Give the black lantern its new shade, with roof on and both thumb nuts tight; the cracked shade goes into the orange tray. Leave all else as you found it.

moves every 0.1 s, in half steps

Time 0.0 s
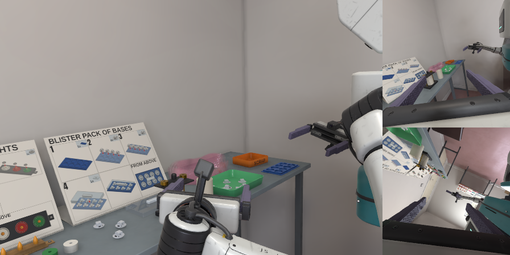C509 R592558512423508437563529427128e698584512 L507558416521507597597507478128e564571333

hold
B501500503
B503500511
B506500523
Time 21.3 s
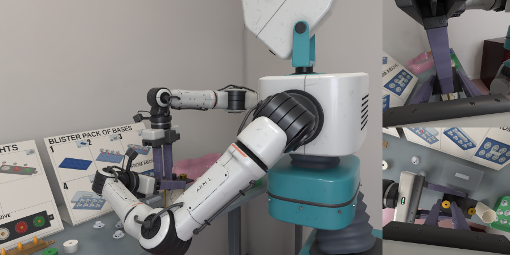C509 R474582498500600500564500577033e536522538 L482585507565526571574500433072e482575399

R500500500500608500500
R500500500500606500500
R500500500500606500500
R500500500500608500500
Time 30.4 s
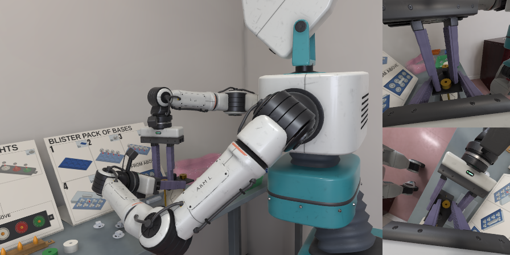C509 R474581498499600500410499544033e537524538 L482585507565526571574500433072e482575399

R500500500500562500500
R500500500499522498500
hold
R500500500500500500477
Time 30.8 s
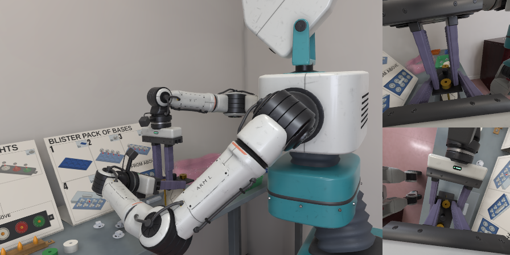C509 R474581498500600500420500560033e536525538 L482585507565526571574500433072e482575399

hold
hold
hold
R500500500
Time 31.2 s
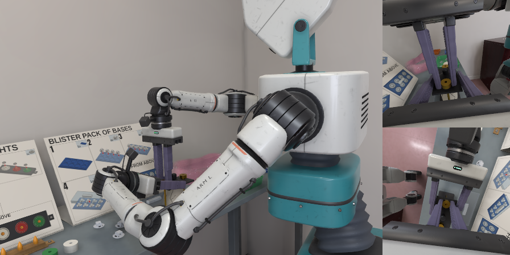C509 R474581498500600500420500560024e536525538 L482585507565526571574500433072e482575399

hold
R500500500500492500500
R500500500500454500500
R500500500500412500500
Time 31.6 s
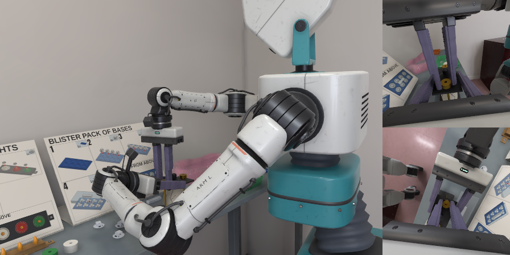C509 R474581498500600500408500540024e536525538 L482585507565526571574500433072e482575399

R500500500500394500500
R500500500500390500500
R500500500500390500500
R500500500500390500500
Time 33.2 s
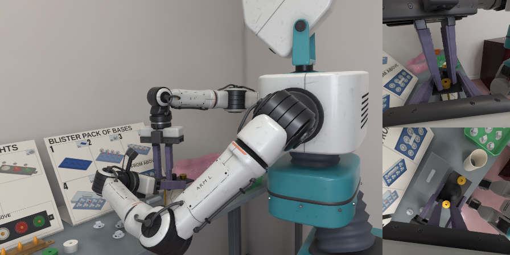C509 R474581498500600500597500477024e537521538 L482585507565526571574500433072e482575399

R500500500500390500500
R500500500500390500500
R500500500500390500500
R500500500500390500500
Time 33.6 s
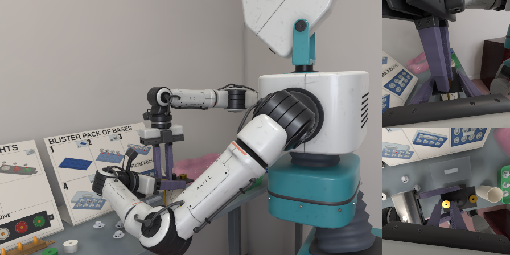C509 R474581498500600500583500556024e537521539 L482585507565526571574500433072e482575399

R500500500500390500500
R500500500500390500500
R500500500500390500500
R500500500500396500510
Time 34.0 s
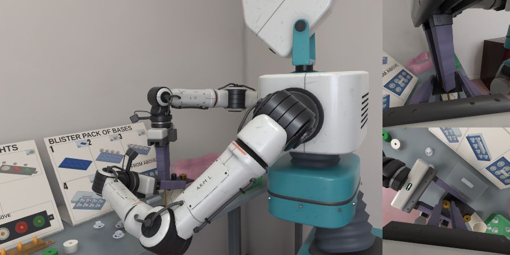C509 R474581498500600500525500597024e537521539 L482585507565526571574500433072e482575399

R500500500500434500509
hold
hold
R500500500500500500500
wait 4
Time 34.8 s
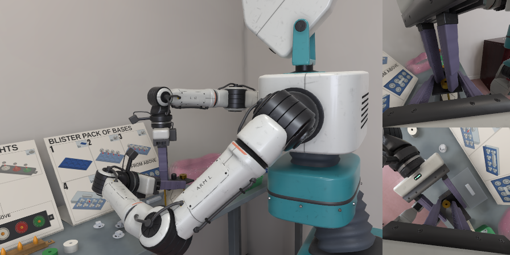C509 R474581498500600500496500600033e537520539 L482585507565526571574500433072e482575399

R500500500500546500500e500510500
R500500500500590500500
R500502500500606500500
R500500500500606500500
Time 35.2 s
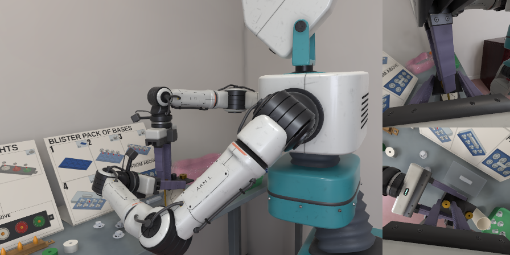C509 R474581498500600500547500588033e537522539 L482585507565526571574500433072e482575399

R500500500500606500500
R499500498500608500500
R500500500500608500500
R500500500498606501500
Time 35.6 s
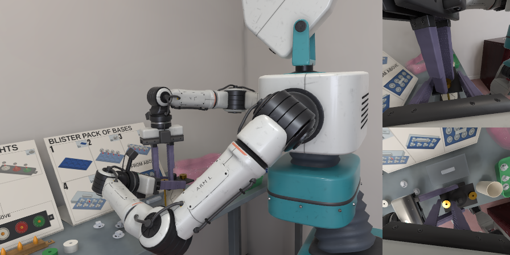C509 R474581498500600500593500537033e536522538 L482585507565526571574500433072e482575399

R500500500498606501500
R500500500500608500500
R500500500500608500500
R500500500500606500500
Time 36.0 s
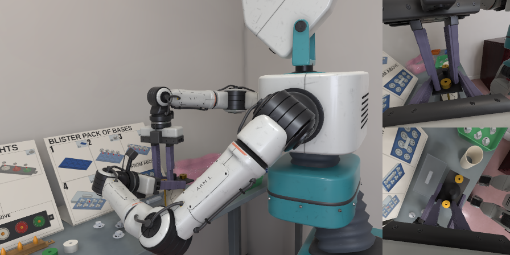C509 R474581498500600500586500449033e537522538 L482585507565526571574500433072e482575399

R500500500500606500500
R500500500500608500500
R500500500500608500500
R500500500500606500500
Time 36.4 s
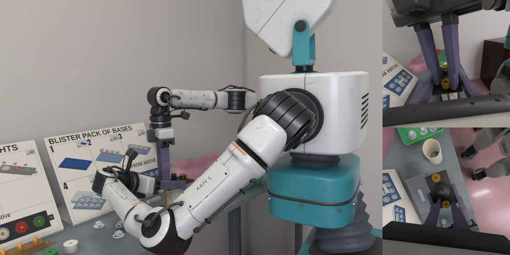C509 R474581498500600500533500406033e536522538 L482585507565526571574500433072e482575399

R500500500500606500500
R500500500500608500500
R500500500500608500500
R500500500500606500500
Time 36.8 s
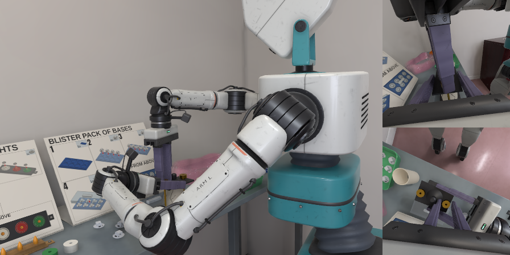C509 R474581498500600500455500411033e536523538 L482585507565526571574500433072e482575399

R500500500500606500500e499508498
R500500500500608500500
R500502500500608500500
R500500500500606500500
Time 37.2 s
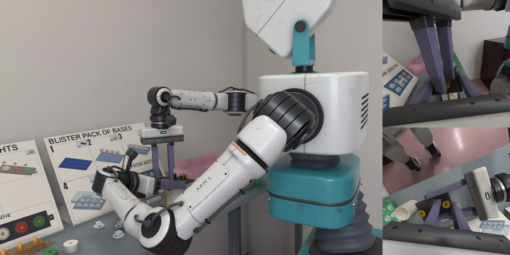C509 R474581498500600500402500481033e537524538 L482585507565526571574500433072e482575399

R500500500500606500500
R500500500500600500500
R500500500500562500500
R500500500500522500500
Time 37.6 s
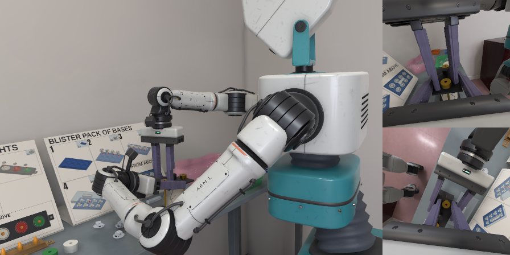C509 R474581498499600500411499545033e537524538 L482585507565526571574500433072e482575399

hold
R500500500499500498477
hold
hold
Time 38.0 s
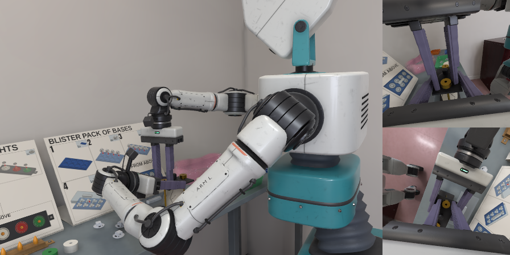C509 R474581498500600500412500547033e536524538 L482585507565526571574500433072e482575399

hold
hold
hold
R500500500500492500500
R500500500500458500500
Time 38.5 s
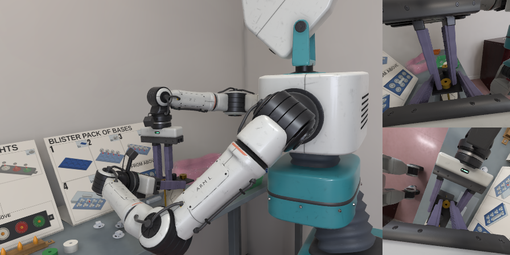C509 R474581498500600500411500545024e536524538 L482585507565526571574500433072e482575399

R500500500500420500500
R500500500501400502500
R500500500501398502500
R500500500500398500500
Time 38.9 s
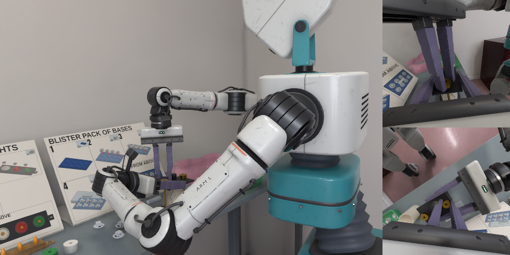C509 R474581498500600500402500479024e536523538 L482585507565526571574500433072e482575399

R500500500500398500500
R500500500500398500500
R500500500500398500500
R500500500500398500500
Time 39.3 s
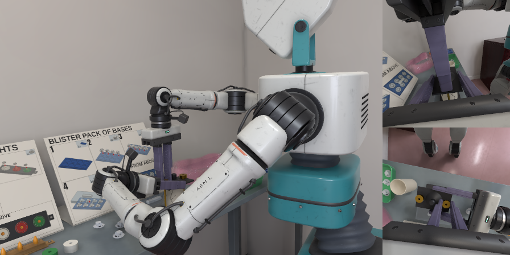C509 R474581498500600500436500423024e536523538 L482585507565526571574500433072e482575399

R500500500500398500500
R500500500500398500500
R500500500500398500500
R500500500500396500500
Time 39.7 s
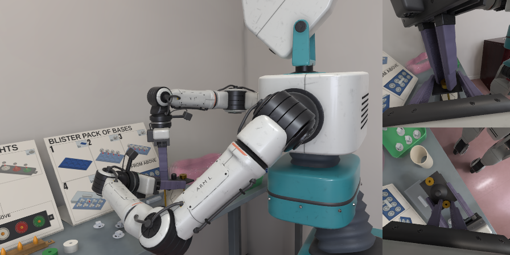C509 R474581498500600500508500400024e537522538 L482585507565526571574500433072e482575399

R500500500500396500500
R500500500500398500500
R500500500500398500500
R500500500500398500500
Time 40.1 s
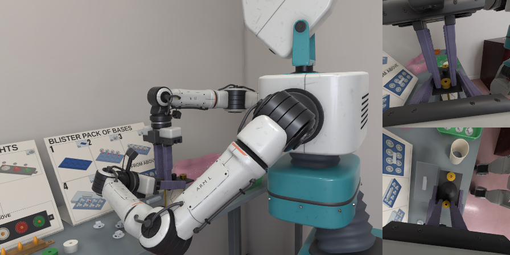C509 R474581498500600500581500442024e537521539 L482585507565526571574500433072e482575399

R500500500500398500500
R500500500500398500500
R500500500500398500500
R500500500500398500500
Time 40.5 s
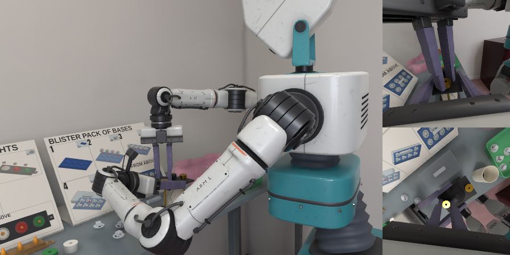C509 R474581498500600500599500514024e537521539 L482585507565526571574500433072e482575399

R500500500500398500500
R500500500500398500500
R500500500500404500500
R500498500502440499500
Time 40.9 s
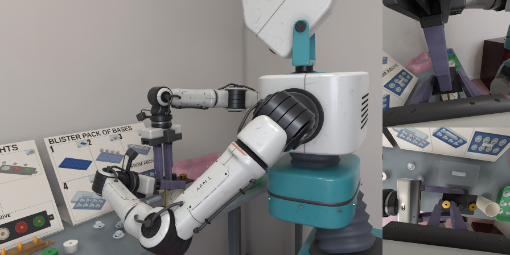C509 R474581498500600500563501578024e537521539 L482585507565526571574500433072e482575399

R500494500
R500494500500498500500
R500498500
hold
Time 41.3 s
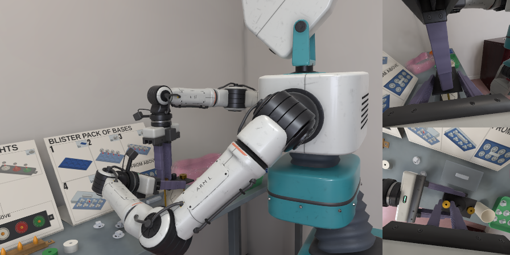C509 R474580498500600500555500583024e537520539 L482585507565526571574500433072e482575399

hold
R500476504
R501454515
R508456548
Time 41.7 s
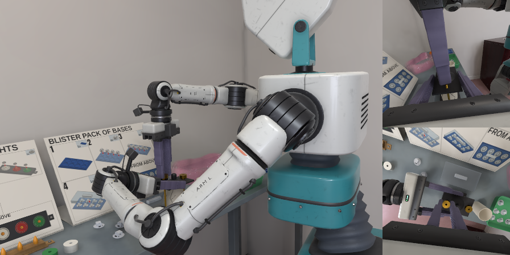C509 R474575499500600500555500583024e537518539 L482585507565526571574500433072e482575399

R514474584
R516490605
R516498610
R517500611
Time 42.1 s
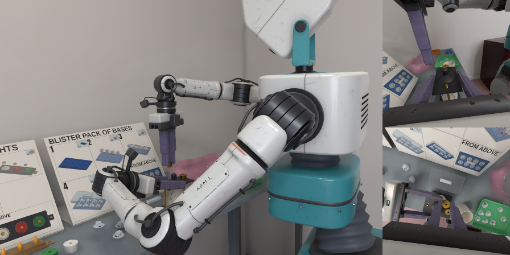C509 R476572517500600500555501583024e545517550 L482585507565526571574500433072e482575399

R517502611
R516510610
R515522606
R512550589
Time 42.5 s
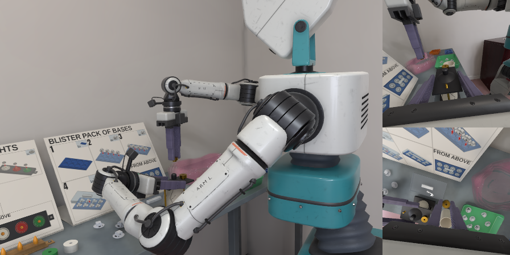C509 R480574544500600499555501583024e553518559 L482585507565526571574500433072e482575399

R510578565
R506598536
R501604515
R500600504
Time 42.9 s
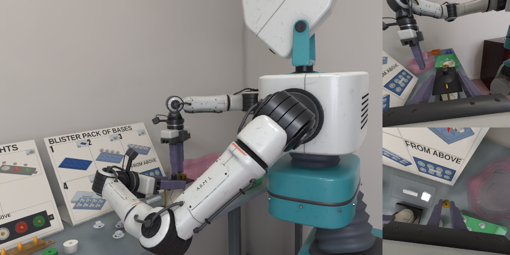C509 R482591553500600500555500583024e556527562 L482585507565526571574500433072e482575399

R500584500
R499560498
R500538500
R500516500
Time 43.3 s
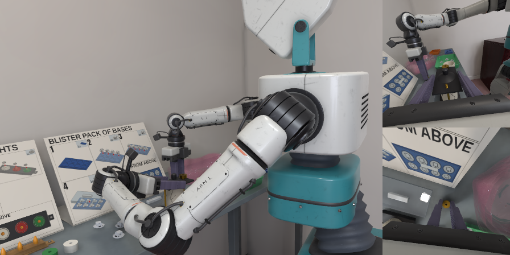C509 R482607553500600500555500583024e556534561 L482585507565526571574500433072e482575399

hold
hold
R499502498500500500510
hold
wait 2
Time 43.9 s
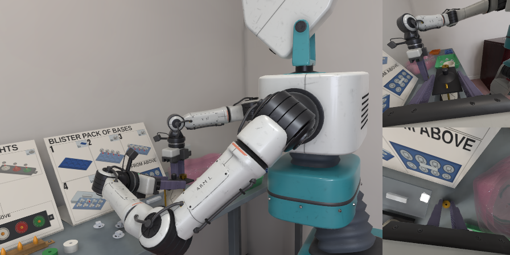C509 R482609553500600500555500583032e556534561 L482585507565526571574500433072e482575399

hold
hold
R500484500
R500460500500502500500
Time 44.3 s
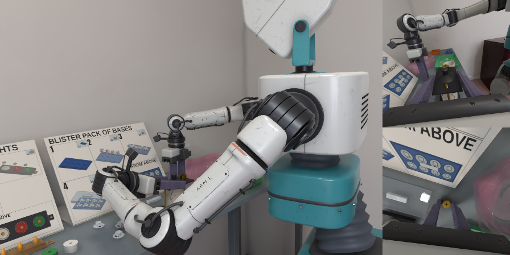C509 R482608553500600500555500583034e556534561 L482585507565526571574500433072e482575399

R498434501500524500500
R501412502500560500500
R501404497500586500500
R502410492499598498500
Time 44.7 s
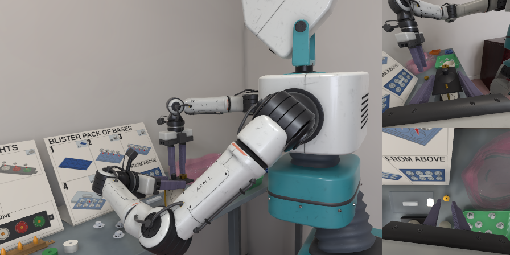C509 R482593553499600500577500563034e557526562 L482585507565526571574500433072e482575399

R503426485499604498500
R503442476500606500500
R503456469500606500500
R507470462500606500500e493496495
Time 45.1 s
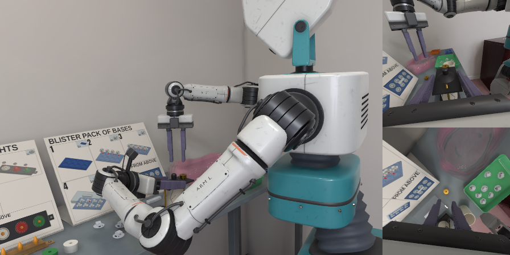C509 R482577548500600500598500481034e556520561 L482585507565526571574500433072e482575399

R507482458498606501500
R508492452498606501500
R508496452499606498500
R507500455499606498500
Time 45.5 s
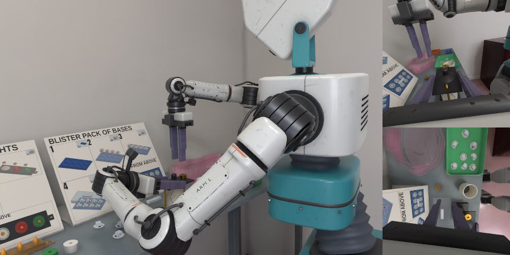C509 R484574538500600500555500417034e555520560 L482585507565526571574500433072e482576399

R506500460500608500500
R507500462500608500500
R505500463500606500500
R506502465500606500500
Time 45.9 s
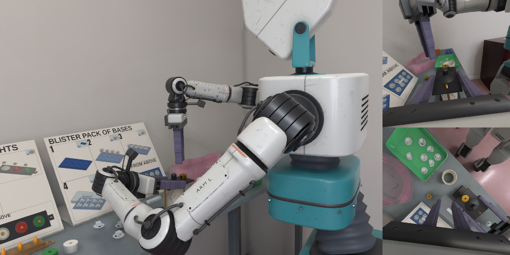C509 R485574531500600500488500401034e553521559 L482585507565526571574500433072e482576399

R505500468498606501500
R505500468498608501500
R505500468500608500500
R505500468500606500500
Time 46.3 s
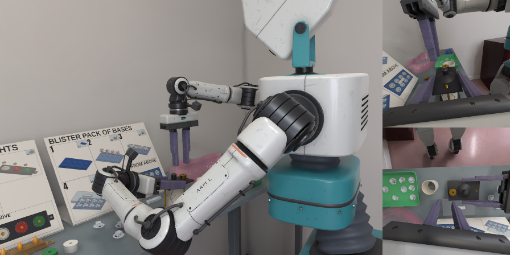C509 R487574523500600500415500448034e552521558 L482585507565526571574500433072e482576399

R504500470500606500500
R504502470499606498500
R505512472499598498500
R504526475500582500500
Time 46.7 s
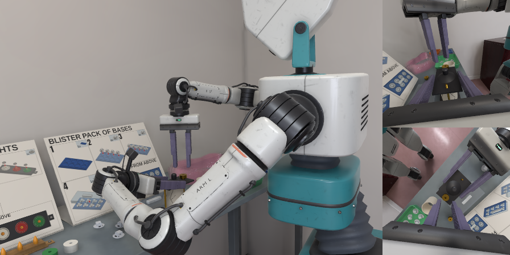C509 R488575516500600500403500522034e550522556 L482585507565526571574500433072e482576399

R502534483500554500500
R501532493500524500500
R499524498
R501512502
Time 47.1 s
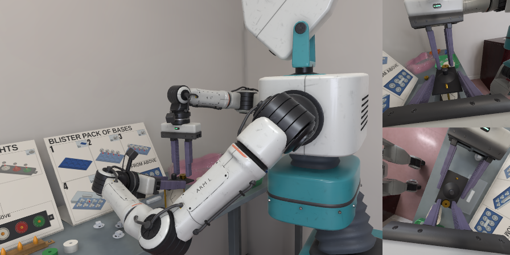C509 R488582514500600500411500546034e549525556 L482585507565526571574500433072e482576399

R501504502
R500502500
hold
hold
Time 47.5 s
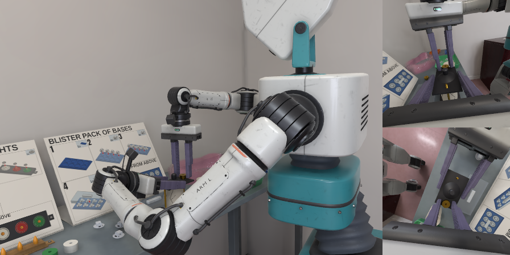C509 R488582514500600500411500545034e550525556 L482585507565526571574500433072e482576399

hold
hold
R501498497500500500476
hold
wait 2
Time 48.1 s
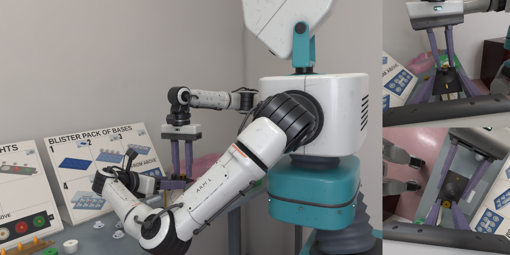C509 R488582514500600500411500545030e550525556 L482585507565526571574500433072e482576399

hold
hold
R500500500500494500500
R500500500500454500500
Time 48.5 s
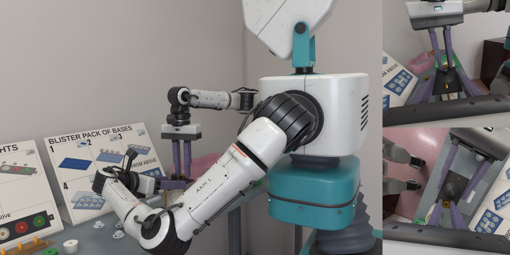C509 R488582514500600500409500541024e550525556 L482585507565526571574500433072e482576399

R500500500500412500500
R500500500500392500500
R500500500500388500500
R500500500500388500500
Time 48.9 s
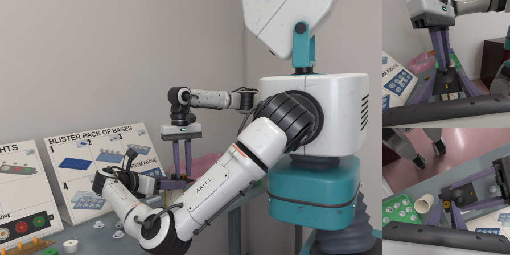C509 R488582514500600500404500473024e550525556 L482585507565526571574500433072e482576399

R500500500500390500500
R498500501500390500500
R498500501500390500500
R498500501500390500500
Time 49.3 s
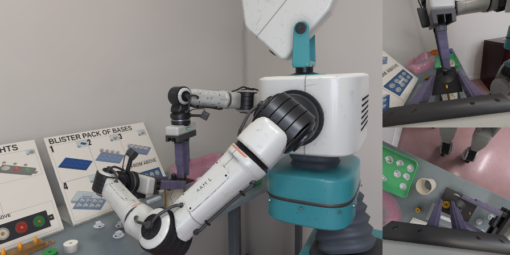C509 R488582514500600500455500411024e550524556 L482585507565526571574500433072e482576399

R499500498500390500500
R499500498500390500500
R499500498500388500500
R499500498500388500500
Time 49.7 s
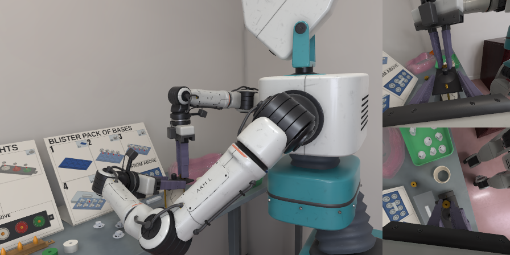C509 R488582514500600500545500411024e550524556 L482585507565526571574500433072e482576399

R499500498500390500500
R499500498500390500500
R499500498500390500500
R499500498500390500500
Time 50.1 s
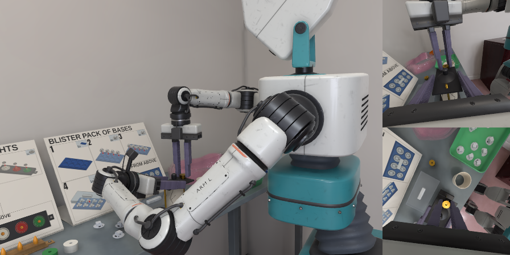C509 R488582514500600500593500463024e550524556 L482585507565526571574500433072e482576399

R499500498500388500500
R501500497500388500500
R501500497500390500500
R501500497500390500500
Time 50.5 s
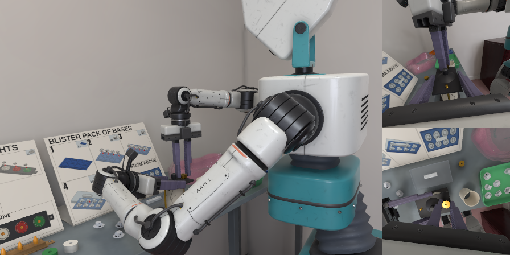C509 R488582514500600500585500553024e550523556 L482585507565526571574500433072e482576399

R501500497500390500500
R501500497500390500500
R501500497500388500500
R501500497500388500500
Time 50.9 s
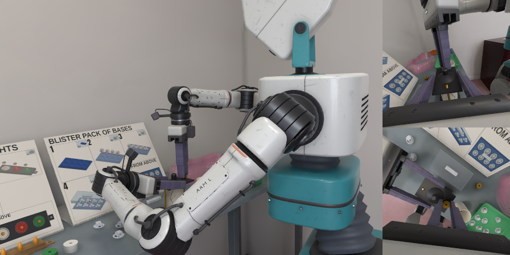C509 R488582514500600500518500598024e550523556 L482585507565526571574500433072e482576399

R502500499500396500510
R502500499500436500509
R502500499500478500500
hold
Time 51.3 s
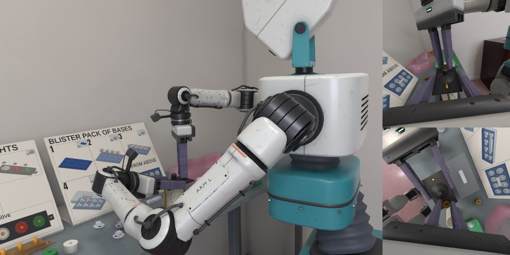C509 R488582514500600500479500598033e550523556 L482585507565526571574500433072e482576399

R500500500500500500500
hold
hold
hold
R500500500500546500500
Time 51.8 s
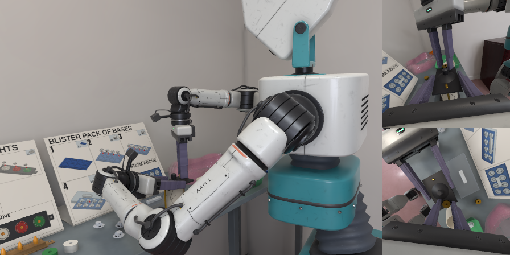C509 R488582514500600500479500598033e550523556 L482585507565526571574500433072e482576399

R500500500500590500500
R500500500500606500500
R500500500500606500500
R500500500500606500500
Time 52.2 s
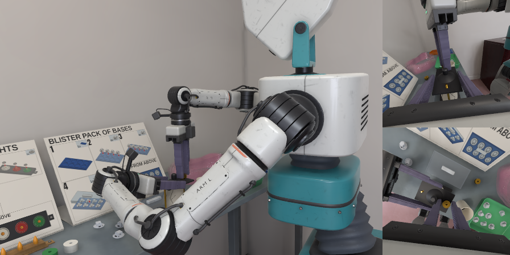C509 R488582514500600500541500591033e550523556 L482585507565526571574500433072e482576399

R500500500500608500500
R500500500500608500500
R500500500498608501500
R500500500498608501500
